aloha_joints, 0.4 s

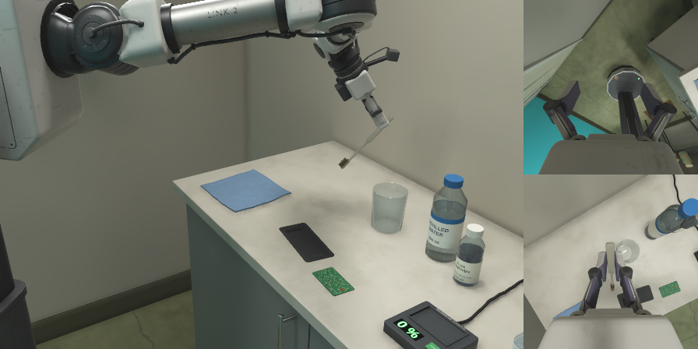R joints 158 76 103 -118 -67 101, 459 -689 252, 17 -52 -84, -95 -31 -1, 12. L joints 124 0 68 0 -57 0, 680 247 312, 0 0 -100, 0 -100 0, 96. Torso joints 830. Camera -739 -697 679, 88 21 -43, 23 -97 0
[2.170, 0.002, 1.180, -0.001, -0.987, 0.000, 1.00, 2.757, 1.328, 1.800, -2.062, -1.171, 1.767, 0.12, 0.830]

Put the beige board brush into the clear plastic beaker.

[2.167, 0.004, 1.178, -0.003, -0.986, 0.000, 1.00, 2.932, 1.597, 1.787, -2.470, -1.451, 1.727, 0.00, 0.830]
